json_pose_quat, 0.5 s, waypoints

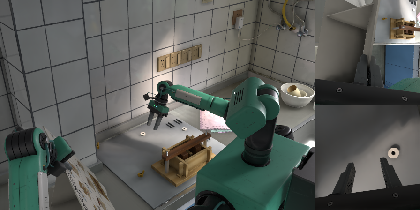R 741 -354 93, 7 39 -92, 98 -21 -1, 46. L 441 364 430, 24 -57 -78, -31 -81 50, 3. Base. Camera -224 778 1048, 55 -67 -49, -77 -64 1
{"right": {"position": [0.741, -0.354, 0.093], "rotation": [0.131, -0.764, -0.614, -0.152], "gripper": 0.046}, "left": {"position": [0.441, 0.364, 0.430], "rotation": [0.285, 0.937, -0.118, 0.162], "gripper": 0.003}, "base": [0.000, 0.000, 0.000]}

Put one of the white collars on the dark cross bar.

{"right": {"position": [0.802, -0.361, 0.056], "rotation": [0.122, -0.767, -0.612, -0.148]}, "left": {"position": [0.441, 0.365, 0.431], "rotation": [0.288, 0.936, -0.117, 0.162], "gripper": 0.000}}
